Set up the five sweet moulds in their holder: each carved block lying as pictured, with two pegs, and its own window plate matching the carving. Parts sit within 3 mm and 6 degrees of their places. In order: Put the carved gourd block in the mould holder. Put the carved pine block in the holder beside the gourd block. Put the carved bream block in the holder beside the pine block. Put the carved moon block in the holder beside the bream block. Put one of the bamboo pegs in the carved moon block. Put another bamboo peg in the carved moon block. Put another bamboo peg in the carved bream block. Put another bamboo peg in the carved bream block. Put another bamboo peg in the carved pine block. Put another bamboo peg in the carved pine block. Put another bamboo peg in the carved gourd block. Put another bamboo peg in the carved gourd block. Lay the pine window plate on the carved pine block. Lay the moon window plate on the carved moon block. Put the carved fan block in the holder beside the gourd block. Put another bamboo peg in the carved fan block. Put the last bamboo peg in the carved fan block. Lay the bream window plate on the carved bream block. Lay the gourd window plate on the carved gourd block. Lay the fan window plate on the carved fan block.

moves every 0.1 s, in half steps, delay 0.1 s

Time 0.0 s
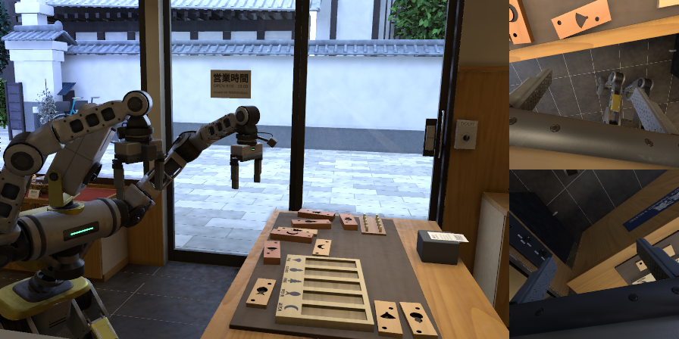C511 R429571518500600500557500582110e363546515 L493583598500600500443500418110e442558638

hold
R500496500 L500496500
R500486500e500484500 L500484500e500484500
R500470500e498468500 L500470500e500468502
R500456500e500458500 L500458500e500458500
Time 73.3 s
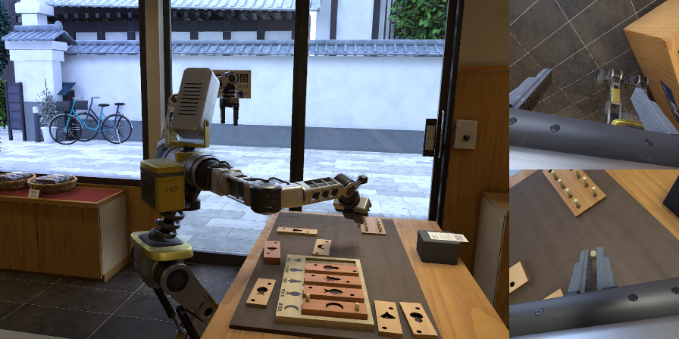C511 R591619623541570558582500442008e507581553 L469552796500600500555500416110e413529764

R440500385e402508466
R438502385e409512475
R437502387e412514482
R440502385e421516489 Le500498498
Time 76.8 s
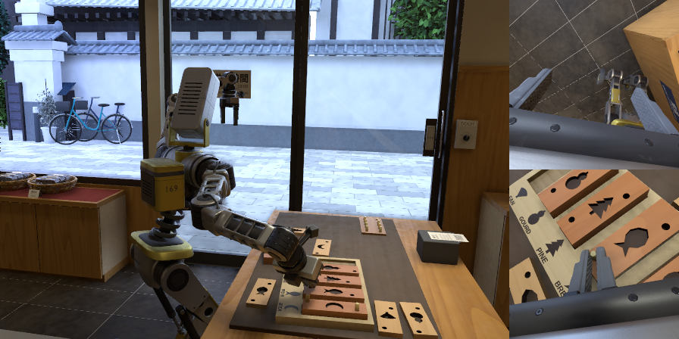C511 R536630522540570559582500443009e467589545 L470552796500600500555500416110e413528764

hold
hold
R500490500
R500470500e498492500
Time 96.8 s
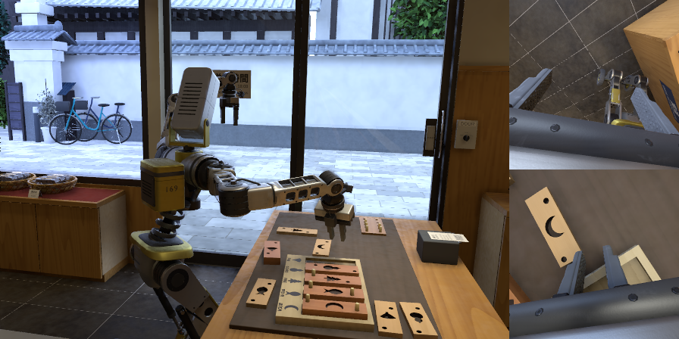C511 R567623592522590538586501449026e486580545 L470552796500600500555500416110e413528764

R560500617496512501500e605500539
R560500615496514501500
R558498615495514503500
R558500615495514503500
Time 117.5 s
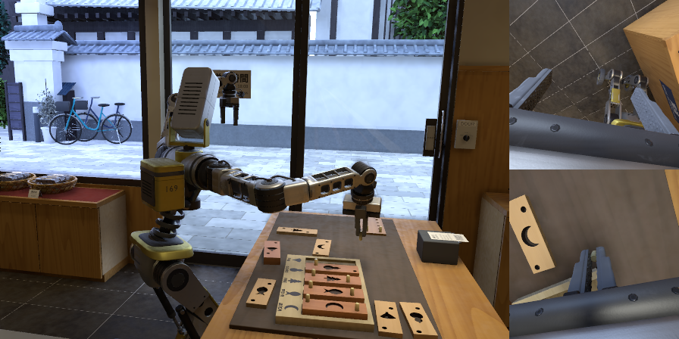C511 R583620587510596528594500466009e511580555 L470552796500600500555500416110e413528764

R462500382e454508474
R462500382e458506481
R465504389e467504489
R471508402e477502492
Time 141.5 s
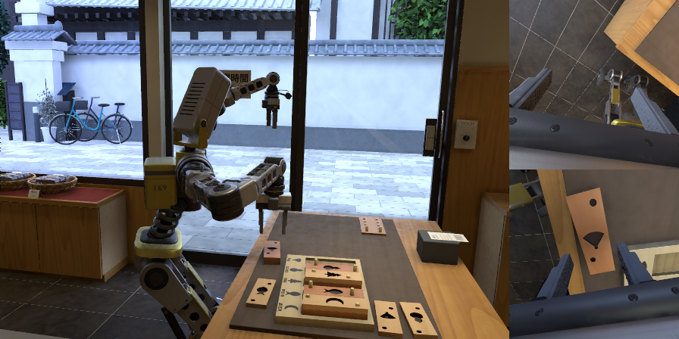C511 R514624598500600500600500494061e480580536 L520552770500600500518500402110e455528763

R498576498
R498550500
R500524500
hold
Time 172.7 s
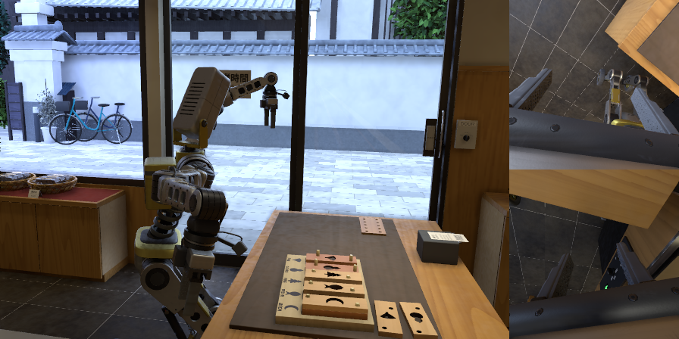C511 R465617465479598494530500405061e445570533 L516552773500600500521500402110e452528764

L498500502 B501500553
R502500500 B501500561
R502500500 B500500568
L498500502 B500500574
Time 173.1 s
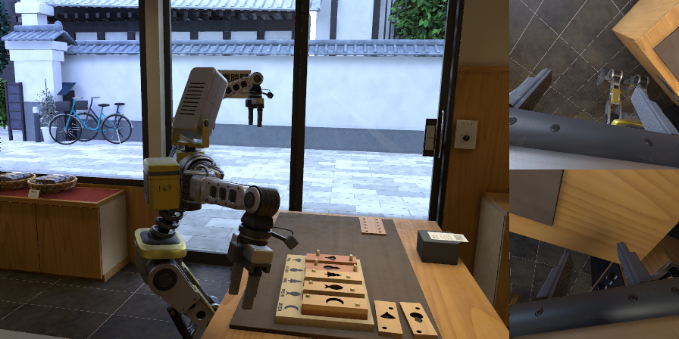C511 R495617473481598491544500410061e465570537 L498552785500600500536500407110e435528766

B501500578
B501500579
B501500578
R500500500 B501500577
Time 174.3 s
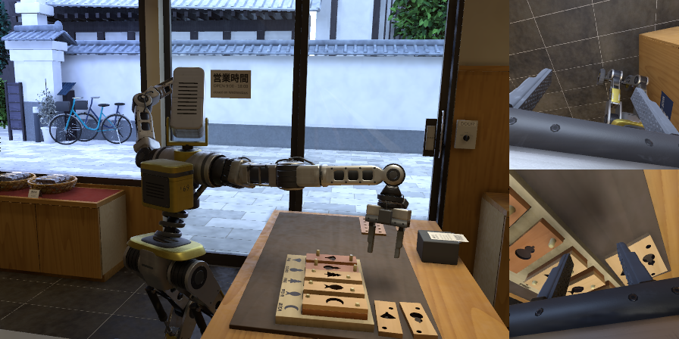C511 R588617541489598481587500450061e527570577 L416552801500600500582500442110e375528751

R498502498 L502500498 B496500507
L504500501 B488500514
B476500527
L494498497 B464499541
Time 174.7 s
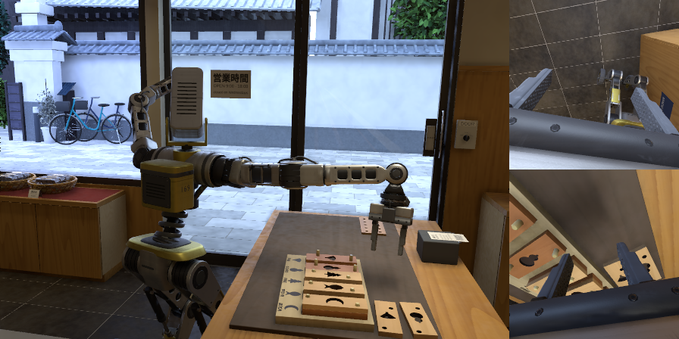C511 R591617545489598481588500453061e529570579 L412553800500600500583500445110e371528747

R500498500 B454498552
B446497562
L498498498 B440496569
R500502500 B436496574
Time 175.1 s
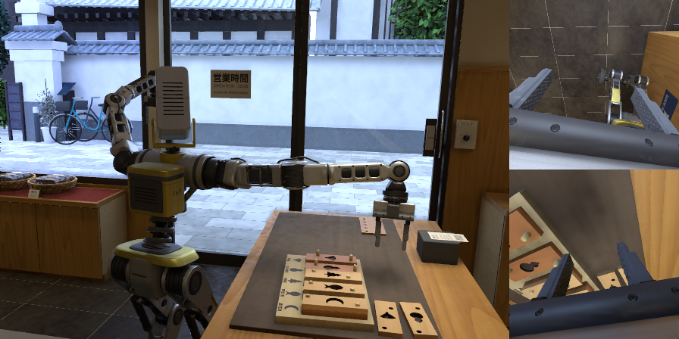C511 R597617554493598480594500467061e530570578 L380553779500600500591500458110e349528721

R500502500 L498498498 B435495576
B435495575
B438496572
B442496567
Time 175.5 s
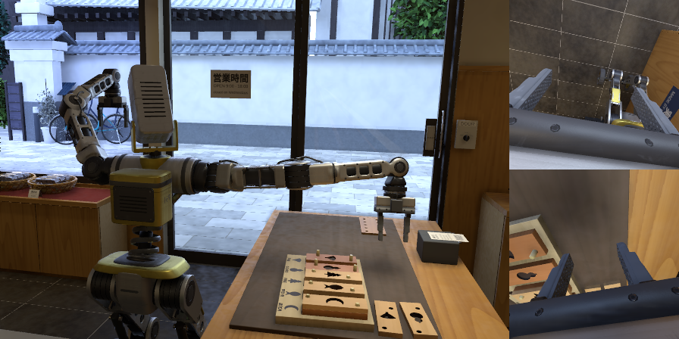C511 R602617567497598479599500486061e533570578 L346552744500600500597500477110e324528676

B449497560
B457498550
B467499539
R500500500 L501502504 B478499526
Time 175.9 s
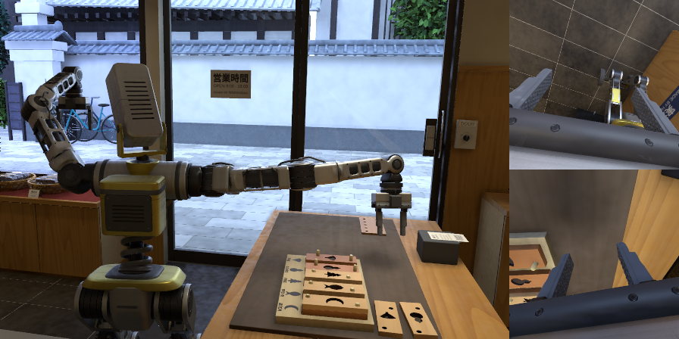C511 R605617582501598479600500507061e535570578 L317552701500600500600500498110e312528636

R500500498 L503502505 B489500512
R500500498 L505502505 B492500498
R500500500 B483500484
L500498498 B468501472
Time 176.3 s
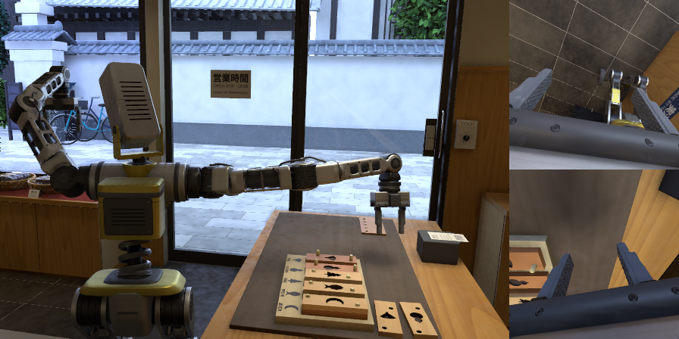C511 R606617584502598478599500512061e535570576 L313553691500600500600500502110e310528625

R501502492 L501494494 B454502461
R499500492 L501498496 B445502455
B443502453
B447502456
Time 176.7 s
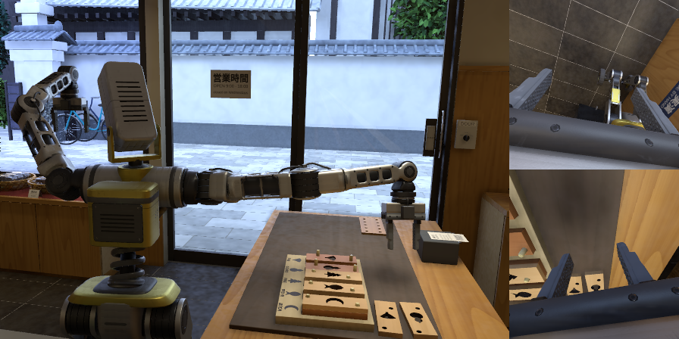C511 R605617551500598478600500503061e533570545 L323552685500600500600500493110e315528618

B456502462
B469501473
B485500487
R503500509 L499502504
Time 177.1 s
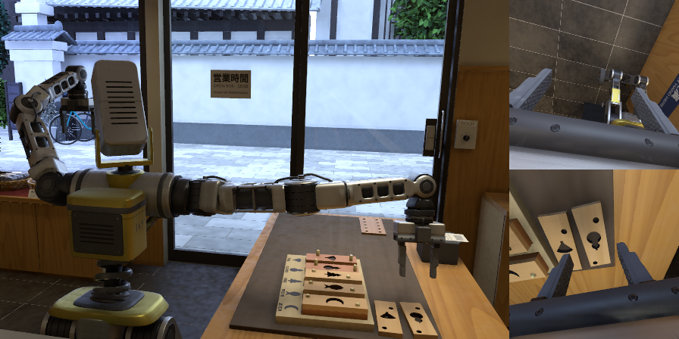C511 R597617503498598479599500489061e527570511 L336552672500600500598500480110e318528609

hold
hold
hold
hold
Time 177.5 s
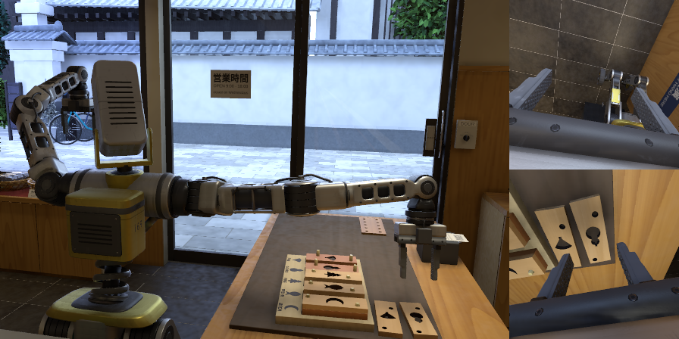C511 R597617503497598479599500489061e527570511 L336553672500600500598500480110e319528609

hold
hold
R498512489510500500500
R496526477523500498500
R495548469529502497500
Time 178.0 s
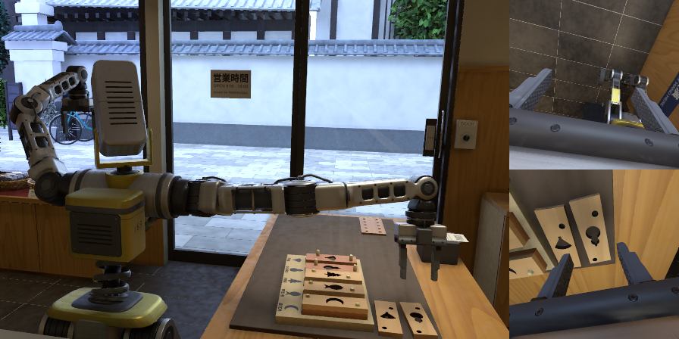C511 R597618502498598481599500489061e527570510 L336552672500600500598500480110e319528609

R495568469529502497500
R497578481519500497500
R499576494
R500560500
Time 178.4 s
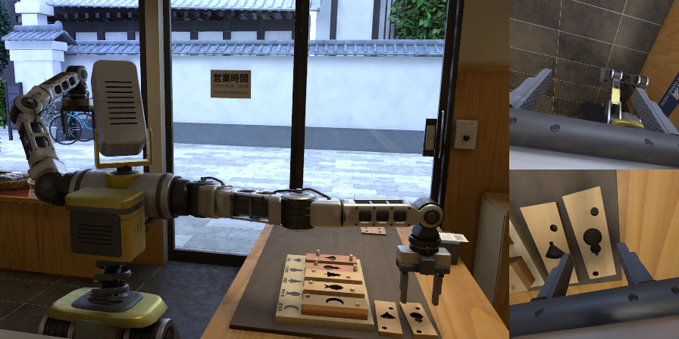C511 R596631495500600500599500488061e525578506 L336552672500600500598500480110e319528609

R500540500
R500520500
hold
hold
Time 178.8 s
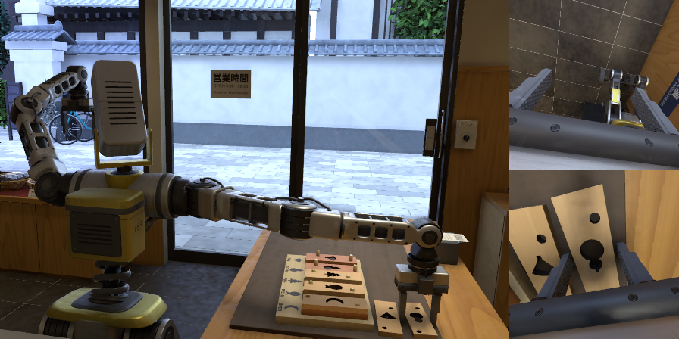C511 R596641495500600500599500489061e525582506 L336552672500600500598500480110e319528609

hold
R500500500500500500460
R500500500500500500460
R500500500500500500460
R500500500500500500490
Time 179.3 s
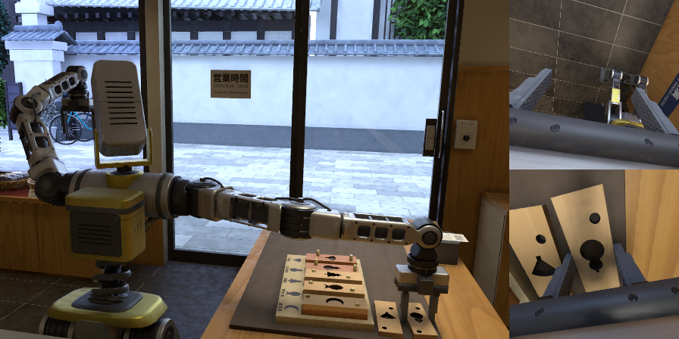C511 R596641495500600500599500489051e525582506 L336552672500600500598500480110e319528609

R500488500500500500490
R500470500500500500490
R493444507500494500500
R484420522500484500500e485466477
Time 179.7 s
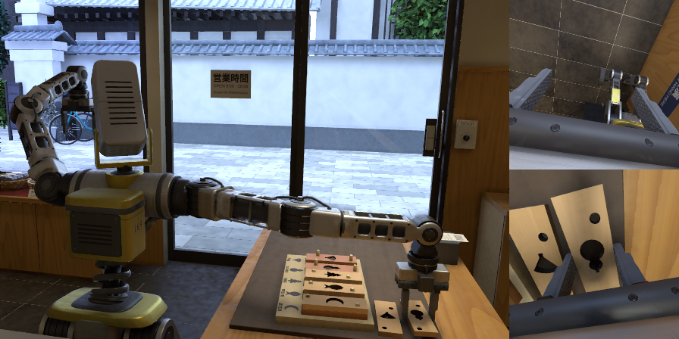C511 R596638495500600500599500489051e524581505 L336552672500600500598500480110e319528609

R471426542500468500500e473470465
R455458564500452500500e465484456
R445484578500442502500e460496457
R437496589502434502500e463500464
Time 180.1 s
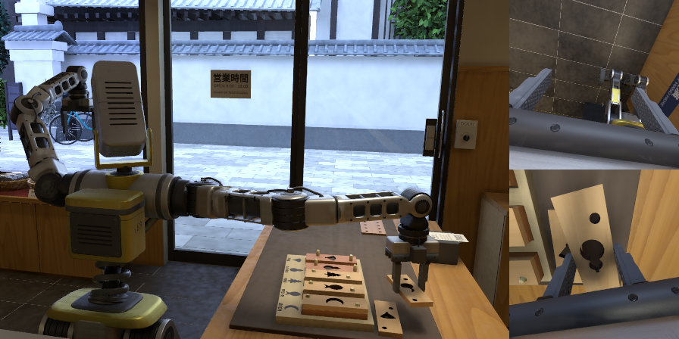C511 R590624504501600499599499511051e518575498 L336552672500600500598500480110e319528609

R434500597502428500500e474502474
R431502598502426500500e479504480
R431502600502426502500e489508490
R431502600502424502500e498508498
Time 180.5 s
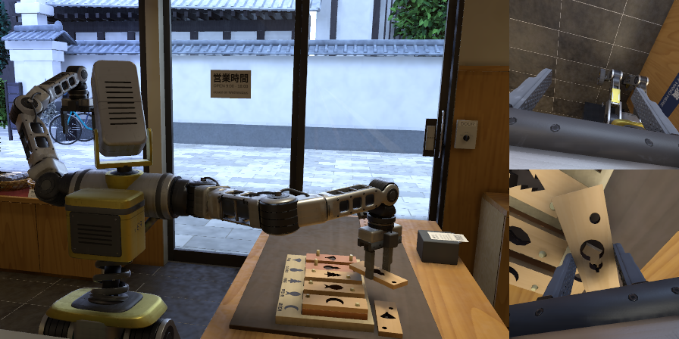C511 R578624521501600499585499553051e512575492 L336552672500600500598500480110e319528609

R433502599502426502500e507508505
R436500593502430500500
R444500584500438500500
R458502562500454502500
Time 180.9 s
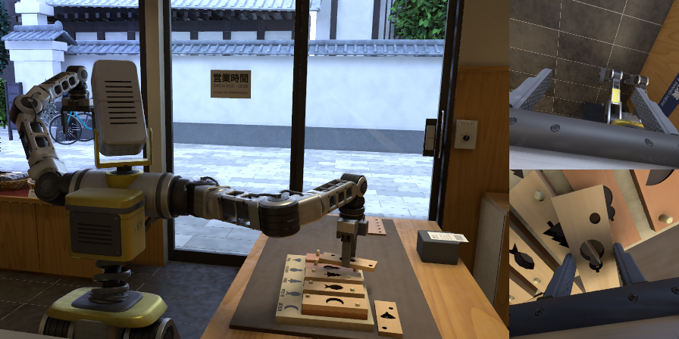C511 R563624544501600500539500592051e513576492 L336552672500600500598500480110e318528609

R474502538500470502500
R487500518502486500500
R495500505502496500500
hold
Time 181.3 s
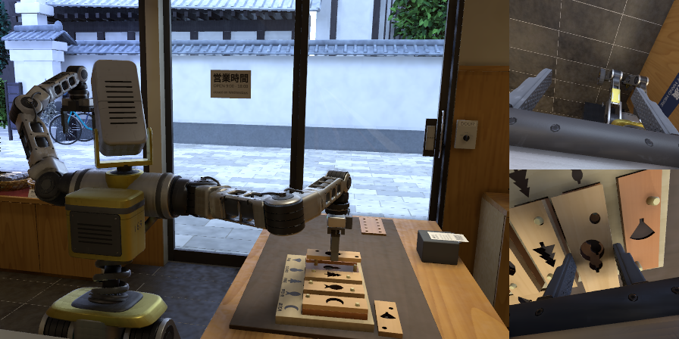C511 R556624554500600500516500599051e515576495 L336552672500600500598500480110e318528609

hold
hold
hold
R498504500
R496510499
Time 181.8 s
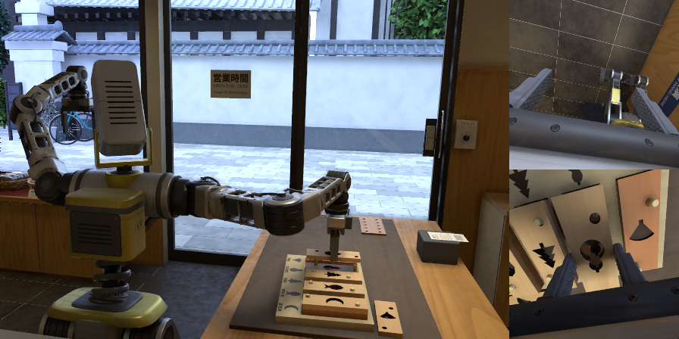C511 R556624554500600501515499599051e515576495 L336552672500600500598500480110e318528609

R498516498
R500518498
R500520500e500508500
R500520502e500508500
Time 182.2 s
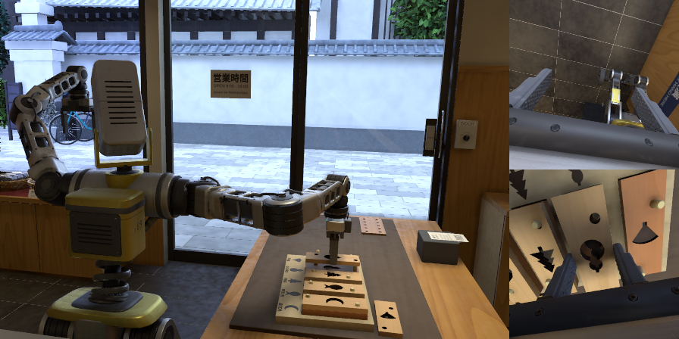C511 R556627554500600500515500599051e515576494 L336552672500600500598500480110e318528609

R498522500500500502500e500504500
R498522498e502506500
R500512500e500502500
Re500498500
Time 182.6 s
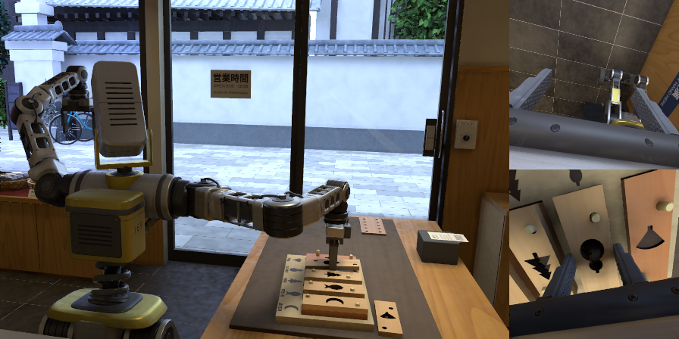C511 R555631554500600500516500599051e515577494 L336552672500600500598500480110e319528609

hold
hold
R500500500500500500510
hold
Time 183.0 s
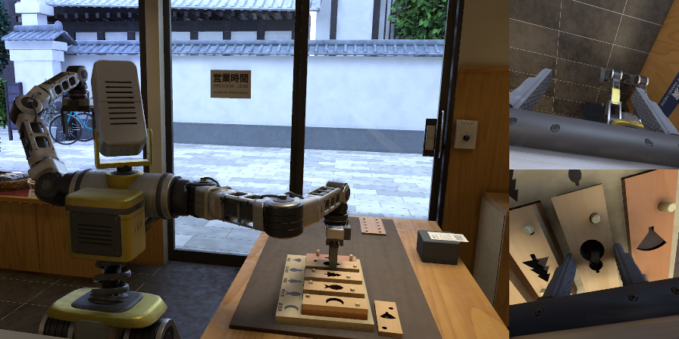C511 R555632554499600500515500599051e515577494 L336552672500600500598500480110e319528609

R500500500
hold
R500498500
R500482500
R503464496500504500500
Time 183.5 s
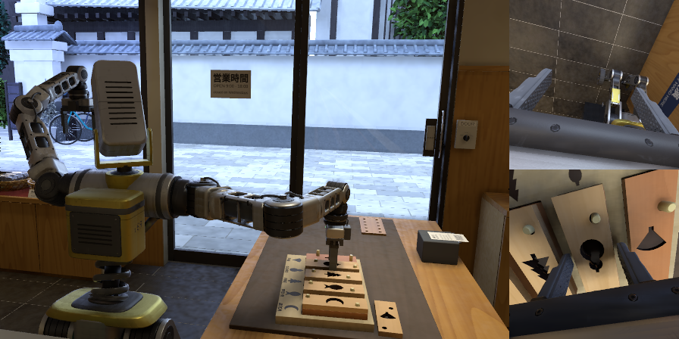C511 R555631554499600500515500599061e515577494 L336552672500600500598500480110e319528609

R514460476500526500500
R528466454500548500500e486494488
R536480439500562500500e481498483
R539494433500570500495e482496485
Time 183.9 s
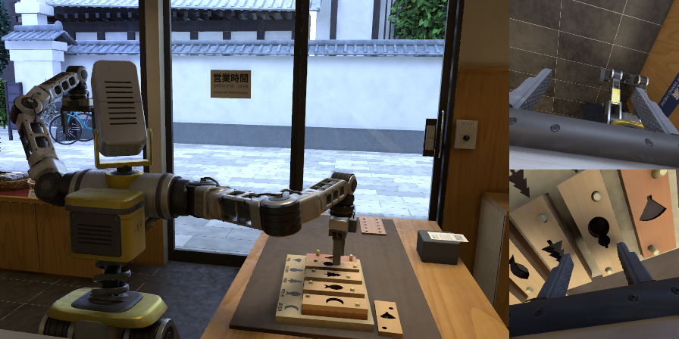C511 R559623547500600501538499592061e513576493 L336552672500600500598500480110e319528609

R539500431500572500500e486500488
R539502431498572500500
R539502433498572500500
R541500432498572500500
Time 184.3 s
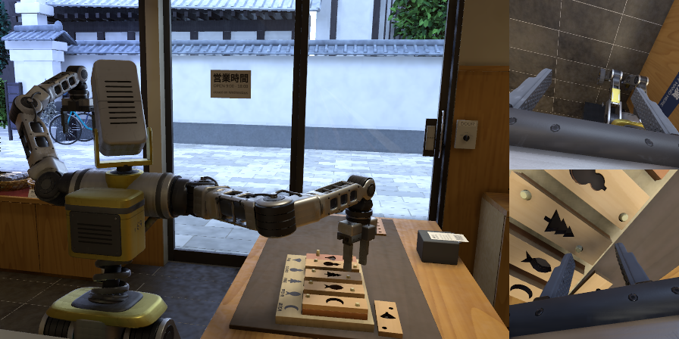C511 R568623532500600500581500559056e510575490 L336552672500600500598500480110e318528609

R541500432500572500500e500502500
R539500433500570500500
R537500437498566500500
R534500443498560498500
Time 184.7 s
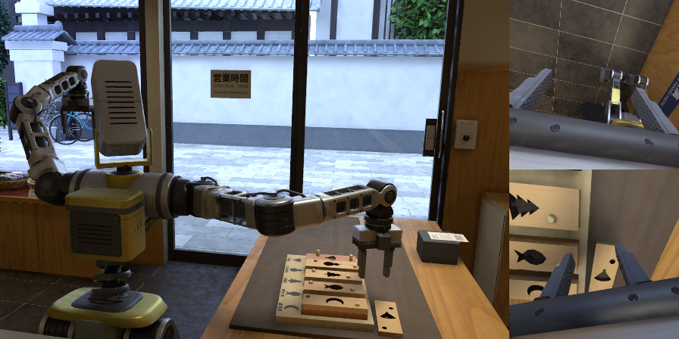C511 R576623518499600501600501510056e510575490 L336552672500600500598500480110e318528609

R525500457500544498500
R516500474500528500500
R508500489498514500500
R503500496
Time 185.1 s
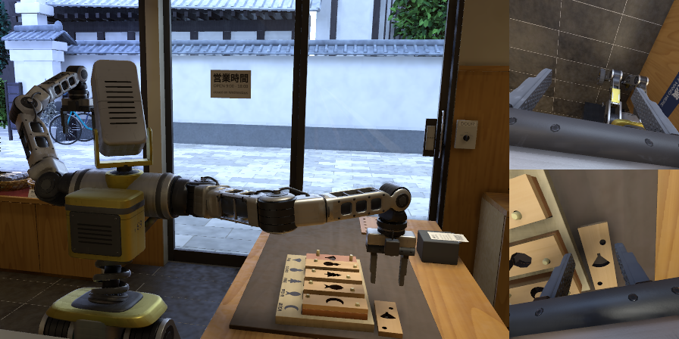C511 R581623510500600501598501480056e511574492 L336552672500600500598500480110e318528609

hold
hold
R500520500
R500540500
R500560500e502528498
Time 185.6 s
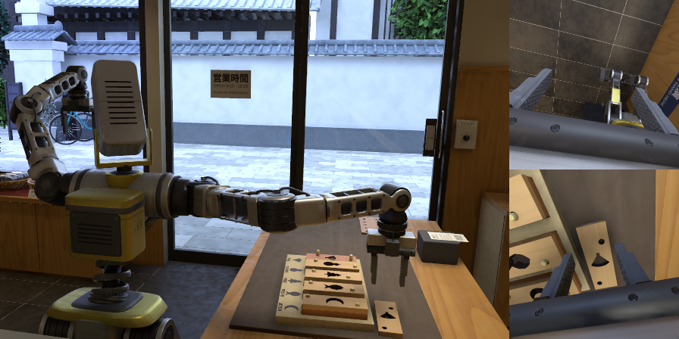C511 R581625509500600500598500480056e511574492 L336552672500600500598500480110e318528609

R500570500e502534498
R500562502
R500542500
R500520500
